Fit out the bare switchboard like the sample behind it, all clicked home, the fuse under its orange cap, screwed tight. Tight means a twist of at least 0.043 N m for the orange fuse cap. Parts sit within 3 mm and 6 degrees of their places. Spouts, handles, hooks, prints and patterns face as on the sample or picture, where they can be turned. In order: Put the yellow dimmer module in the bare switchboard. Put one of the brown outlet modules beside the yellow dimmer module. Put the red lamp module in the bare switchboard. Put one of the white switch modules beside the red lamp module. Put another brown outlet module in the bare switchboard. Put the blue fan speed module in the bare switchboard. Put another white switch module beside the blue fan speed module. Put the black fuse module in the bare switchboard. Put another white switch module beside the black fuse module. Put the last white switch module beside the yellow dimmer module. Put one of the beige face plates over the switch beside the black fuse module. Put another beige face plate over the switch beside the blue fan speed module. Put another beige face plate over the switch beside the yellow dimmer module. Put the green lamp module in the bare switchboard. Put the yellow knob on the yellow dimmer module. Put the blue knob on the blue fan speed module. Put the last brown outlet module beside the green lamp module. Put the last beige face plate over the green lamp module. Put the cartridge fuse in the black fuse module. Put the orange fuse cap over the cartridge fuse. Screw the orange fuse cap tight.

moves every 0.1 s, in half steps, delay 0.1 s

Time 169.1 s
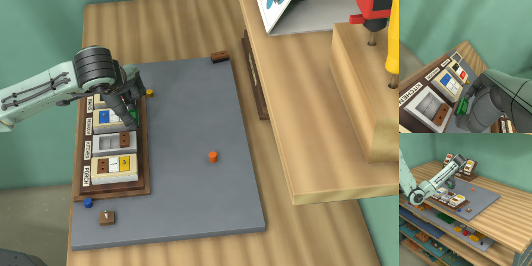C543 R449742527527596502493500600023t520529649i520586650m508554576r486551567e363716506

R455526471
R478522485
R493510495499498502500
hold
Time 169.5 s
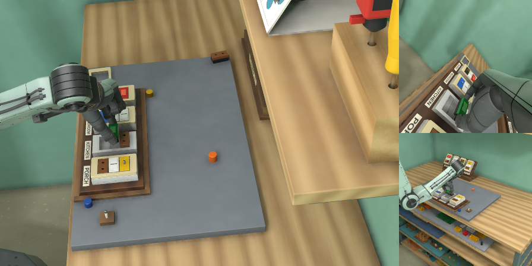C543 R440746521526596502492500600023t520529649i520586650m508554576r486551567e353719505

hold
R496502499501502498500
R495506496500504496500
R497512497500504496500
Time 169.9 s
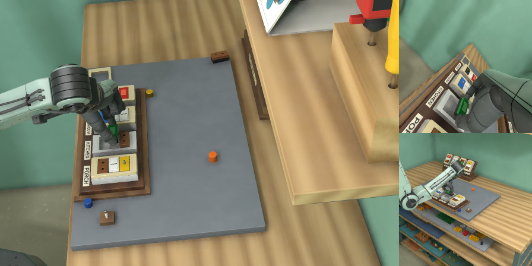C543 R440747521527596502492500600023t520529649i520586650m508554576r486551567e353719505

R498516499
R500518500
R500516500
R500512500
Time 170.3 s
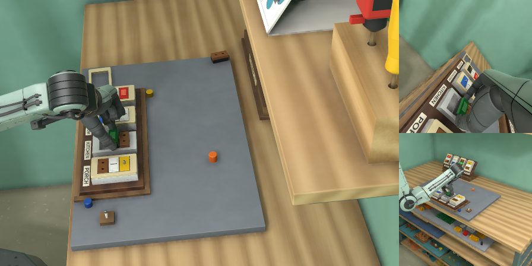C543 R439750521528596502493500600022t520529649i520586650m508554576r486551567e350720506

R500508500
hold
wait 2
Rt501506499i500493499
Rt500501500i500500501
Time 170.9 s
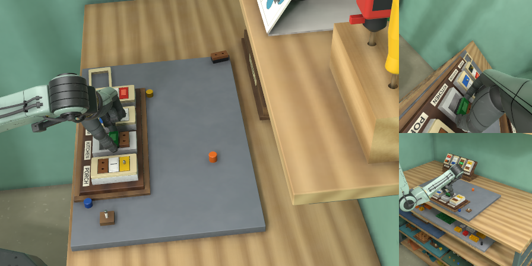C543 R439752521528596502493500600022t519529649i520586650m508554576r486551567e350720506

Rt500499500i500501500
hold
Rt500499500i500500499
Rt500499500i500501500
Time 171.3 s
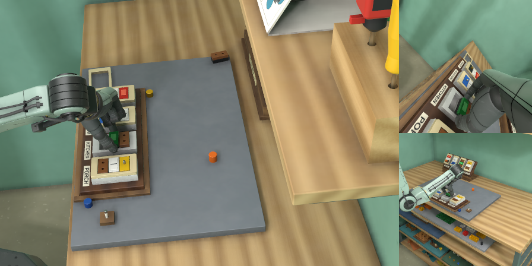C543 R439752521528596502493500600025t519527649i520588650m508554576r486551567e350720506

Rt500496500i500504500
hold
Rt500496500i500502500m500499503r500499503
Ri500499500m500499507r501498507
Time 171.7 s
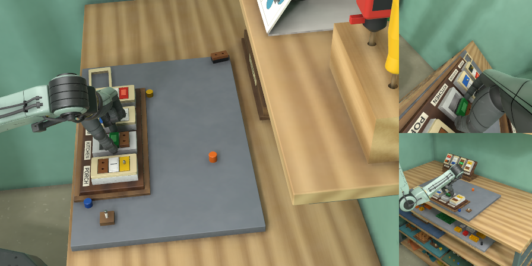C543 R439752521528596502493500600029t519525649i520591650m508554576r486551567e350720506

R500496500r501498509
R500486500m500500507r501498508
R501480503501500503500t500505500i499497500m500499508r500499506
R503482503499500508500t500508500i500493500
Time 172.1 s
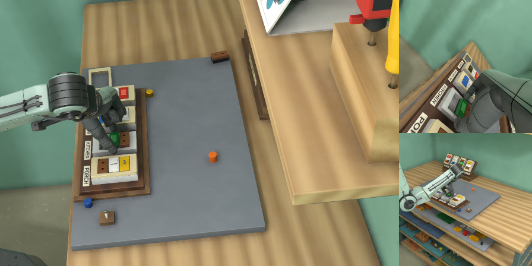C543 R439750521528596502493500600030t519523649i520591650m508553583r487549576e350720506

R505488504500500513500t500511500i500490500
R503496503499500515500t500511500i501489500r500500501
R504500501499500515500t500510500i501489500
R502500501500500513500t500504500i501494500
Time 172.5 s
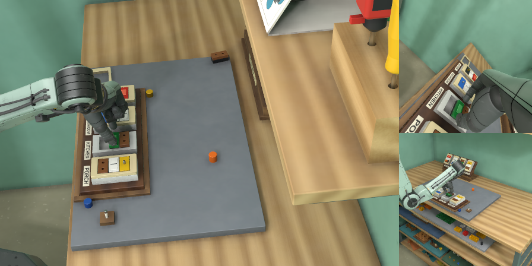C543 R440748521521598501493500600015t519533649i520581650m508552589r487548579e355719505

R502500501500500513500t500503500i501494500
R502500501500500513500t500502499i500496499
R504500500498500510500t501507498i501492498m500500498r500500498
R502502501t500500499i500499500m500501500r499500500
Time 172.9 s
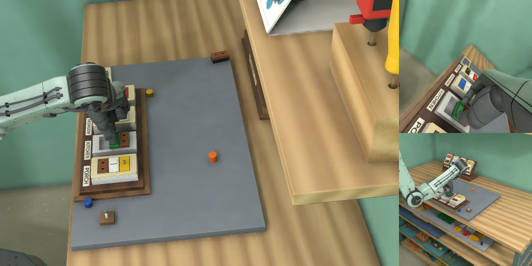C543 R440748521511599501493500600005t519539649i521573650m508552589r487548580e360717504

Rt500503499i500496499m500500499r500500499
Rt500506498i501494498m500500497r500501497
R500502500t501510497i502489496r500500496
R501506498m500500496
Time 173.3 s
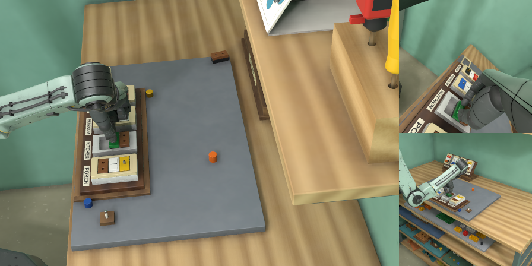C543 R440748521509600500493500600000t520543647i522568649m508552588r486549578e362717504

R501510498t500493502i499508502m500500504r500499503
R500516500t500495502i499506502m500500502r500500502
R500524500t500499501i500502501m499500500r500501500
R500530500t500507498i500497499m500500496r500500496
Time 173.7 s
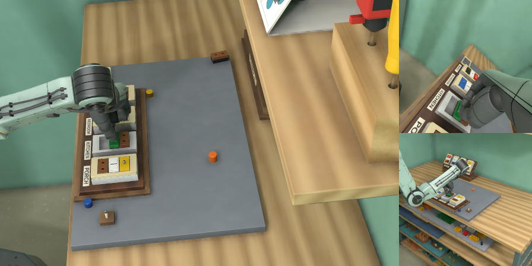C543 R440749521509600501493500600000t520544647i523564647m508552588r486548578e361717504

R501536498i500497500m500500496r500500497
R501538498i500498500m500500496r500500497
R501540496t500503500i499502502m500500496r500501497
Rt500501500i499505502m500500496r500501497
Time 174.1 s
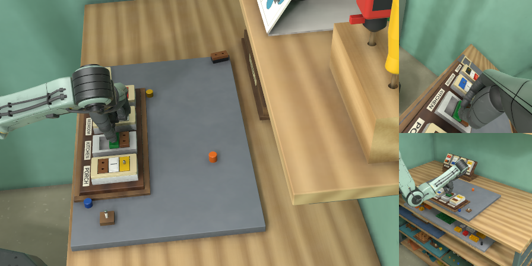C543 R440749522510600501493500600000t520544647i523562646m508553583r486549574e361717504

Rm500500498r500501498
Rr500501500
Rm500500501
R502524501t500499501i499505503r500500501
R504496506500500500500t500494501i498511503m500499504r500499504
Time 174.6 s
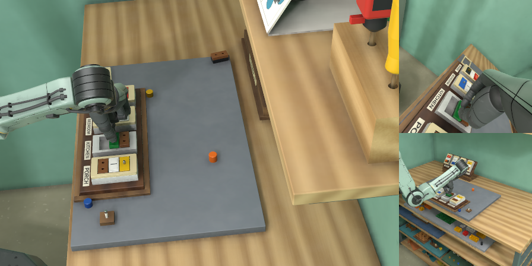C543 R440749522510600501493500600000t520545647i523563646m508553580r486550572e362717504

R510476531500502494500t500488502i498517504m500500506r500499506
R520468572501502481500t500487501i498516502r500499506
R522476600501504475500m500502504r500499505
R526490608502504473500m500500503
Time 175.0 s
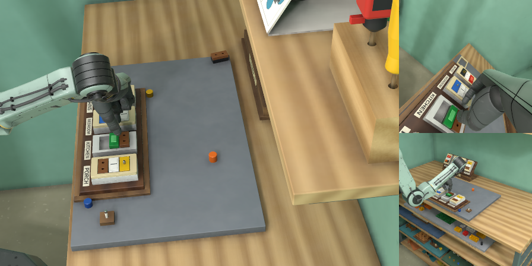C543 R443745529515599501494500600011t520535649i521577650m508552586r486549577e361718506

R530500609502504473500r500500501
R530502609504504472500
R528506607504504472500m500500501
R525516603503504474500
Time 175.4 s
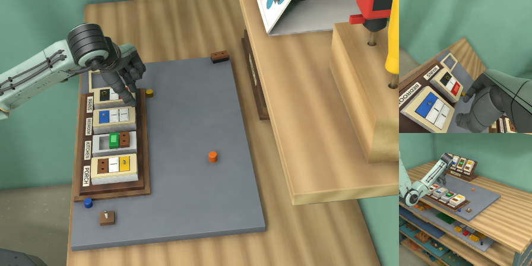C543 R450744553534594500498501600017t520531648i521581650m508552589r486548580e356718512

R520528584502502477500
R513538556502502484500
R508534529502500490500
R503518510
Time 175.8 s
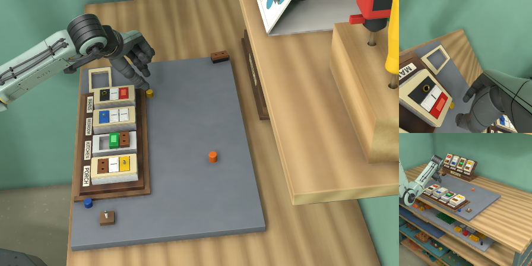C543 R456750571548588499501501600017t520531648i521581650m508553590r486549580e354719516

hold
hold
hold
R500510500
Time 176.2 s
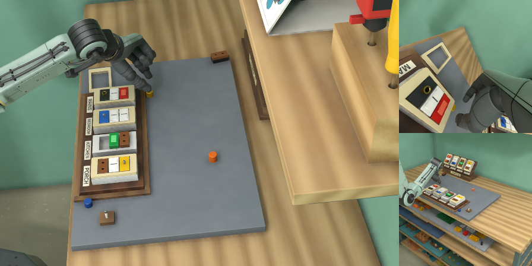C543 R456752572550587499500501600017t520530649i521581650m508553590r486549580e353719516

R500520500
R500528500
R500530500
R500526500
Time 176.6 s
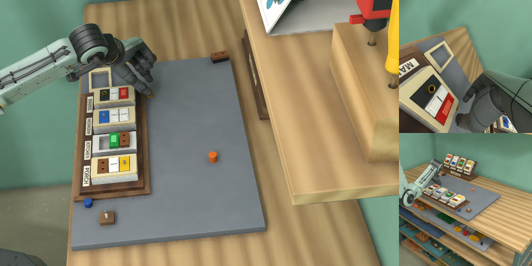C543 R456755573550587500500500600017t520530649i521581650m508553590r486549580e352719515

R500520500t500501500
R498514499t500505500i500497500
R498508499t499508500i500493500
Rt500511500i501490500
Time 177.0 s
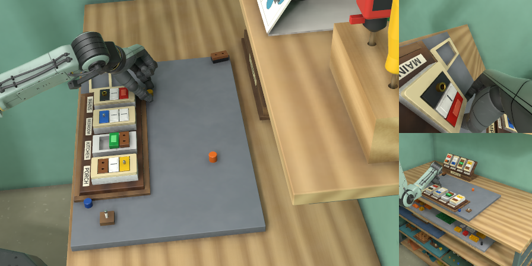C543 R456760573550587500500500600016t520532649i521581650m508553590r486549580e351719515

Rt500510500i501489500
Rt501502499i501496499
R501504498t501506498i501491497m500500497r500500497
Rt501510496i502487495m500499496r500500496
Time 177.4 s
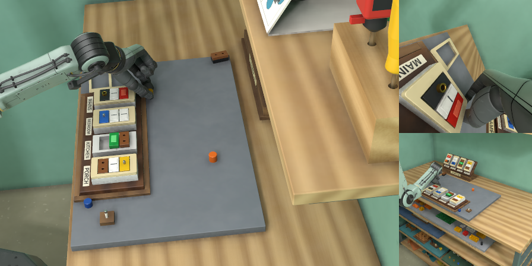C543 R456760573550587500500500600004t519541649i521575651m508553590r486549580e351719515

Rt501511497
R499498497i502488497m500500496r500500497
R500476496500502500500m500500496r500500497
R499450491500508500500t501508498i501491498m500500496r500500497
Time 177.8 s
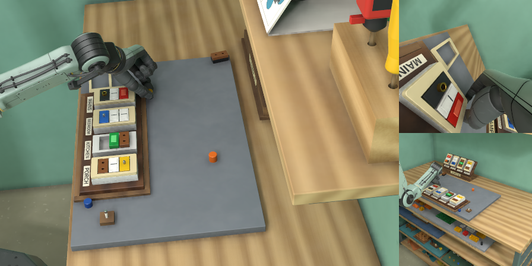C543 R456760572550587500500500600002t519542648i521573650m508552585r486549576e351719515

R497430469500520500500t501505499i501495499m500500496r500501497
R493424444500532500500t501503499i501497499m500500496r500501497
R491448420500544500500t501504499i501496499r500501497
R491478405500552500500t501506498i501494498m500501497r500501497
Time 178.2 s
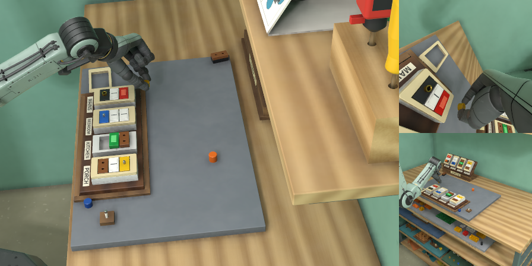C543 R455746565550587493514500599003t520541648i521574650m508552580r486549572e349720514

R493496399500556500500t501507498i501492498
R493500399497556501500t501508498m500501498r500501498
R491500398497556501500t501509497i501490497m500501498r500501499
R491502398498556499500t501511497i501489496r500501499
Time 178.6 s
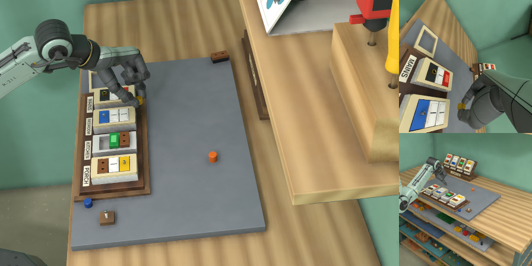C543 R453743543542587475552500585003t520541648i522574650m508553577r486550569e338721510

R493502399498556499500
R494500397498556499500
R494502397498556499500
R494504402496554500500
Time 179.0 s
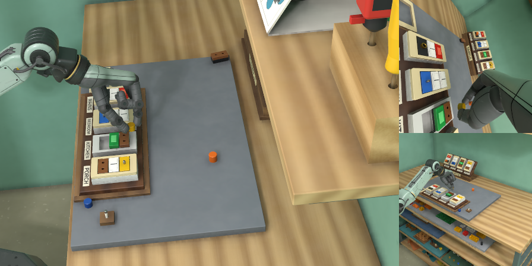C543 R450743520528587460582499557003t520541648i521573649m508554576r486551568e332721509

R495508423496542500500
R498512448498528499500
R500510472498516499500
Rt501509498i502491498
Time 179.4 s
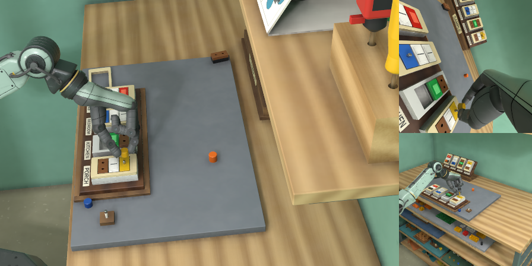C543 R448745503514587453596500528003t520541648i521573649m508554576r486551568e331721509

R500500500t501508498i501492498
Rt500504499i500496499
Rm500500501r500500501
R498502499m500499502
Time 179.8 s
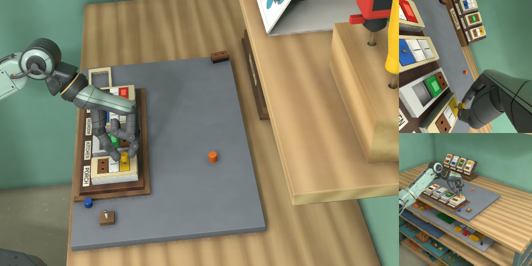C543 R448745502513587452597500526003t520541648i521574650m508554576r486551568e331721509

R496504499i501495499r500499502
R498508499
R500510500
R500510500
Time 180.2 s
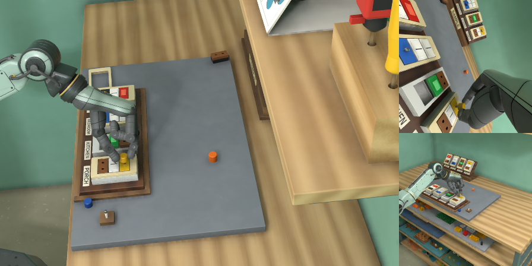C543 R447746502513587452597500526003t520541648i521574650m508553577r486551569e331721509

R499510502
R499508502
R500506500
hold
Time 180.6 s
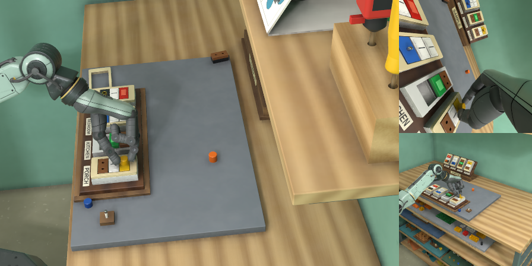C543 R447749502513587452597500526003t520541648i521574650m508553577r486550570e330721509

hold
Rt500503499i500496499m500500501
Rt500501500i500499500
Rt500499500i500501500m500500499
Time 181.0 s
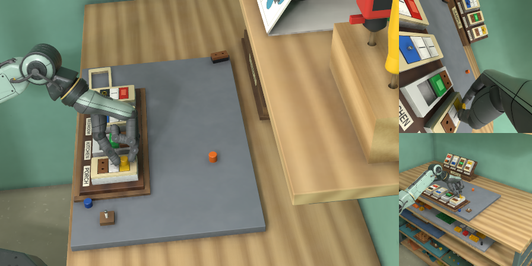C543 R448749502513587452597500526004t519541648i521574650m508553578r486550570e330721509

Rm500500499
Rt500499500i500501500
Rt500499500i500501500
Rt501496500i500503500
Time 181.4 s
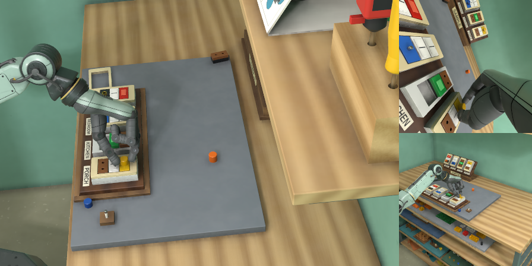C543 R448749502513587452597500526005t519540648i521575650m509553577r486550570e330721509

Rt501495500i500503500
Rt501495500
hold
hold
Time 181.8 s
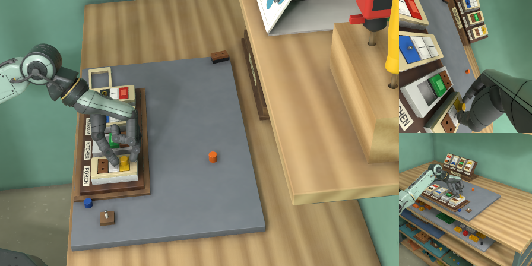C543 R448749502513587452597500526010t519536648i521578650m508553577r486550570e330721509

R498490499t501498501
R500482500502500501500i500498500m499499513r500498510
R503480499513500505500t500503501i500495500
R505484498527500508500t500505500i500494500
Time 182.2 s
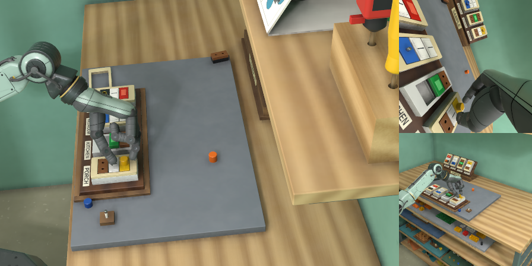C543 R447747502513587452597500526012t520534649i521578650m508552579r486550571e331721509

R504490495533500508500t499505500i500494500m500501503
R503496493533500510500t499505500i500494500
R503498493533500510500t500504500i501494500
R503500493533502510500t500505500i501494500
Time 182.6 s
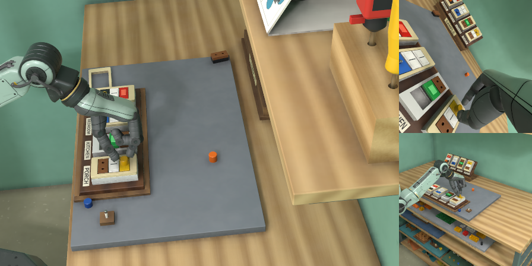C543 R448745502507596473597500526004t519539649i521571651m508552590r486548580e336721509

R503502493533502510500t500505500i501494500
R502502494531500507500t500505500i500494500
R501504496519500505500t500505500
R499506497t500505500
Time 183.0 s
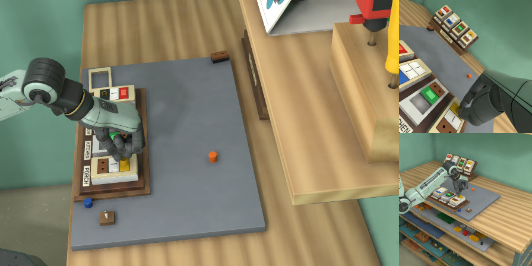C543 R448746501501600497597500526000t519545649i522565651m508552590r486548580e342721507

R498512499t500504499i500496499
R497518501t501507498i501494498m500500498r500500499
R497522501m500500497r500500498
R498528499t502515495i503486495m500500496r500500496
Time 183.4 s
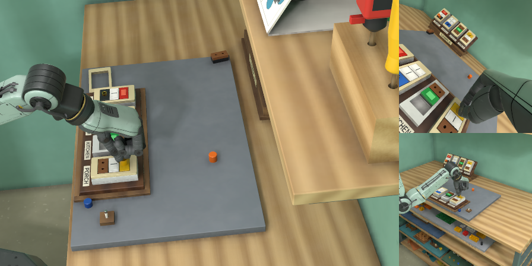C543 R448746501500600500597500526000t519547649i522562650m508552589r486548580e343721507

R498530499m500500496
R496532500m500500496r500500496
Ri501487495m500500496r500500497
Rm500500496r500500497
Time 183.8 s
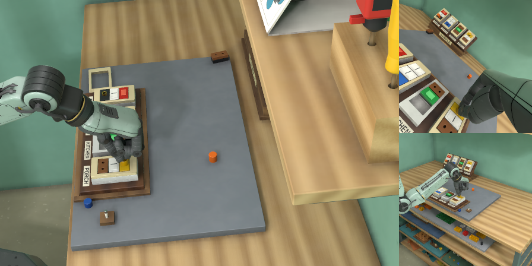C543 R448746501501600500597499525000t520548649i524562650m508552584r486549575e342721507

Rm500500496r500501497
hold
R496528499m500500497r500500497
R491506490503502503500t502506498i501495498m500500501r500499500
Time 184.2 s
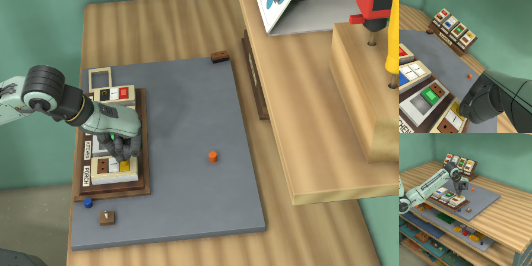C543 R448746501501600500597499526000t519548649i522562650m508553580r486549572e342721507

R481484478509506505500t501493500i499509500m500500507r500499505
R464478453519514507500t500483500i497521501r500499507
R449482430528520506500t500482500i498517499m500500508r500499507
R445498424530522505500t500488500m500499504r500500505
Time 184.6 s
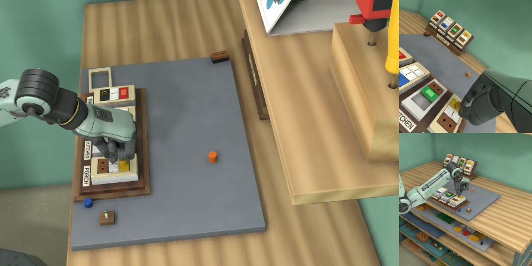C543 R444744496498600508598500520000t519543648i522570650m508552585r486548575e342721506

R447514425530522505500i500503499m500500503
R451528431528520504500
R464540448520514503500
R476546467512510502500
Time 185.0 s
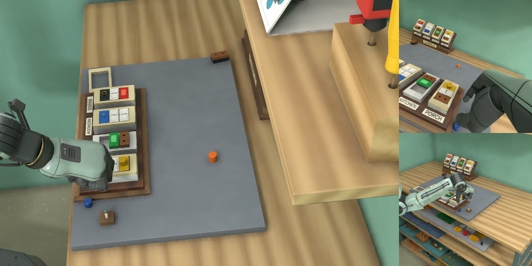C543 R432746481499595532600499504017t519531648i520582650m508552589r486548580e338721506

R489530485
hold
R500500500499500502500
hold
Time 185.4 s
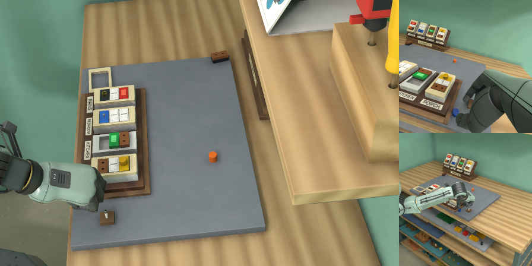C543 R429752477500593537600500500017t519531648i520582650m508552589r486548580e336721506

R500500500500500500500
R499502502
R500512504
R499522508
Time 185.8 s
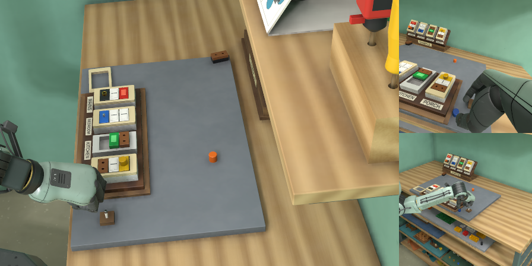C543 R429752477500593538600500500017t519531648i520582650m508552589r486548580e336721506

R498526510
R500528513
R500526511
R499520508t500501500i500499500
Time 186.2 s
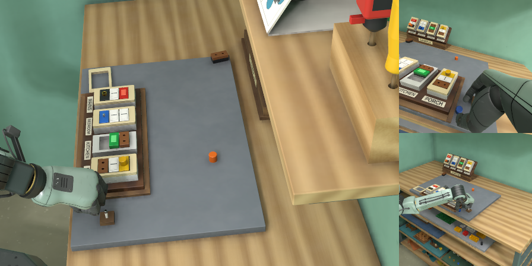C543 R429757479500593538600501500017t519531648i520582650m508552589r486548580e334721508

R500514506t500504500i500495500
R501508503t500508500i501492500
Rt500511500i501489500
Rt500512500i500495500
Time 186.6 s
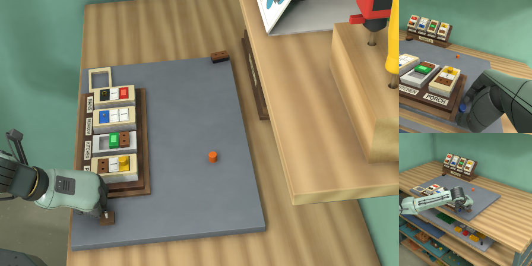C543 R429760481500593538600500500014t520532649i521578650m508552589r486548580e333721509

Rt499506499i500495500
Rt499502499i500499500
Rt500506498i501494499m500500499r500500499
Rt500512497i501491497m500500496r500500497
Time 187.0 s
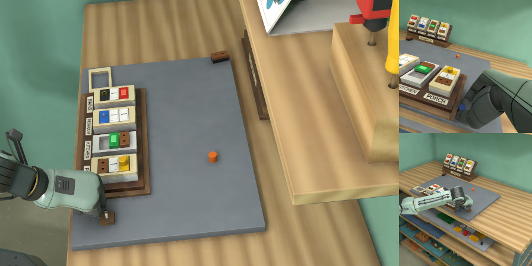C543 R429760480499593538600501500006t520537649i521572650m508552589r486548580e333721509

R499500502t501516496i502488496r500500496
R500480504m500500496
R503454510501498498500t501513496i502491497m500500496r500500496
R504430525500496500500t501508498i501494498m500500496
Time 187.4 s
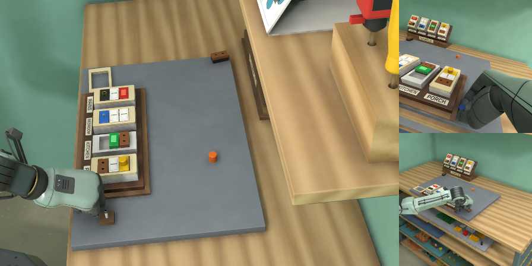C543 R429758481500593538600501500003t519539649i521570650m508552585r486548576e333721509

R502420546500494500500t501507498m500500496r500500497
R504440576500490500500t501507498i501492497m500500496r500501497
R507470601502486501500t501509498i501490497r500501497
R507490612502486501500t501511497i501490497m500500497r500501497
